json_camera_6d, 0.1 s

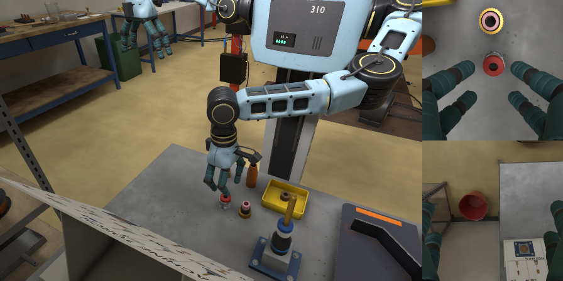R -185 -261 707, 0 81 59, 88 28 -39, 112, tips 19 -66 131, 19 66 131, -19 66 131, -19 -66 131. L 38 109 641, 6 82 57, -56 50 -66, 34, tips 18 25 131, 19 -25 131, -19 -25 131, -19 26 131. Base. Camera 554, 0 -81 -59
{"right": {"position": [-0.185, -0.261, 0.707], "rotation": [0.478, -0.522, 0.706, 0.878, 0.280, -0.388], "gripper": 0.112, "thumb": [0.019, -0.066, 0.131], "index": [0.019, 0.066, 0.131], "middle": [-0.019, 0.066, 0.131], "ring": [-0.019, -0.066, 0.131]}, "left": {"position": [0.038, 0.109, 0.641], "rotation": [0.826, 0.278, -0.491, -0.561, 0.501, -0.659], "gripper": 0.034, "thumb": [0.018, 0.025, 0.131], "index": [0.019, -0.025, 0.131], "middle": [-0.019, -0.025, 0.131], "ring": [-0.019, 0.026, 0.131]}, "base": [0.000, 0.000, 0.000]}

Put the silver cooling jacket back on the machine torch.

{"right": {"position": [-0.184, -0.261, 0.707], "rotation": [0.478, -0.521, 0.707, 0.878, 0.280, -0.388], "gripper": 0.112, "thumb": [0.019, -0.066, 0.131], "index": [0.019, 0.066, 0.131], "middle": [-0.019, 0.066, 0.131], "ring": [-0.019, -0.066, 0.131]}, "left": {"position": [0.038, 0.131, 0.655], "rotation": [0.884, 0.273, -0.380, -0.468, 0.523, -0.713], "gripper": 0.035, "thumb": [0.018, 0.025, 0.131], "index": [0.019, -0.025, 0.131], "middle": [-0.019, -0.026, 0.131], "ring": [-0.019, 0.026, 0.131]}, "base": [0.000, 0.000, 0.000]}
